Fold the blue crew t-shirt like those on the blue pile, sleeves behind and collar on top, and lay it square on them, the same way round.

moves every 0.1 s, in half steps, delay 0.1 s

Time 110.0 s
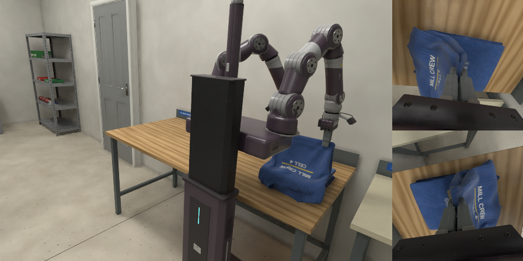C518 R664600518505600502432505427008e632481501 L626600552513599502567490573008e576487551

R478498483e494498495 L478498483e498490490 B512499500
R481498486 L479500484 B511500500
R482498487 L482500487 B510500500
R482498487 L484500488 B509500500
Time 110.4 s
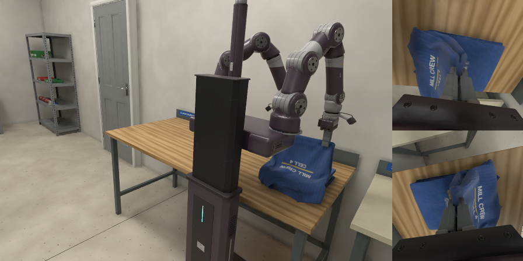C518 R664600518505600502432505427008e634479503 L626600552513599502567490573008e579486552

R485498490 L487498491 B507499500
R488498492 L488498492 B506499500
R491498492 L490496494 B505500500
R494498495 L493498496
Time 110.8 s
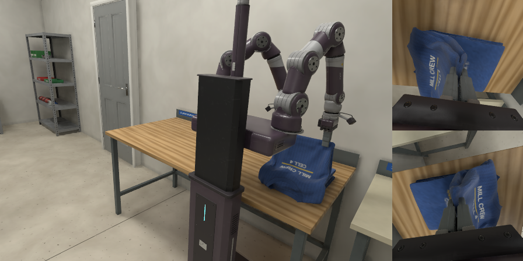C518 R663600517504600502432505427008e635479504 L626600552513599502567490573008e580485553

R494496498 L494498498 B502500500
R494496500
hold
hold
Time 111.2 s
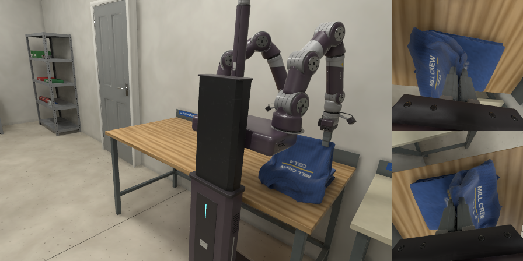C518 R664599518504600502432505427008e635479504 L626600552513599502567490573008e580485553

hold
hold
hold
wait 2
R500502503 L500502503497500500500
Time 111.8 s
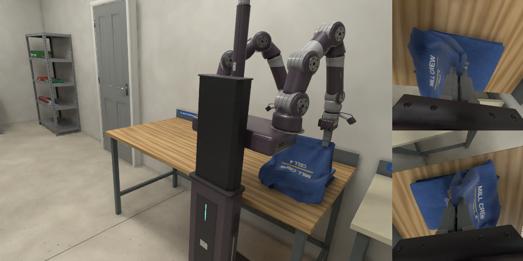C518 R664600518504600502432505427008e635479504 L626600552512599502567490573008e580485553

R503504508 L505504507496500502500
R508508512499500502500 L508508512496500502500
R509510514 L509510514499500502500
R511512515499500502500 L511512515500500503500
